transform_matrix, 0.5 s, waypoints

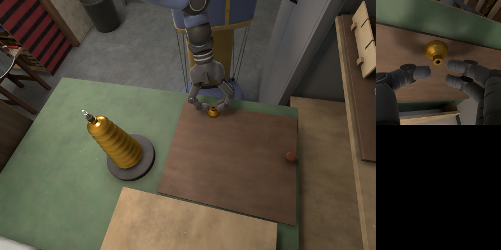R 642 -58 993, 44 12 -89, 5 99 16, 25, tips 0 -24 158, 15 23 160, -15 23 160. Base. Camera 1039 -103 1624, -47 -7 -88, 5 99 -10
matrix: -0.897 0.047 0.439 0.642 0.111 0.986 0.122 -0.058 -0.427 0.158 -0.890 0.993; gripper: 0.025; thumb: 0.000 -0.024 0.158; index: 0.015 0.023 0.160; middle: -0.015 0.023 0.160
base: 0.000 0.000 0.000

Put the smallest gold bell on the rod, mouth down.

matrix: -0.897 0.047 0.439 0.643 0.110 0.986 0.121 -0.059 -0.427 0.157 -0.890 0.980
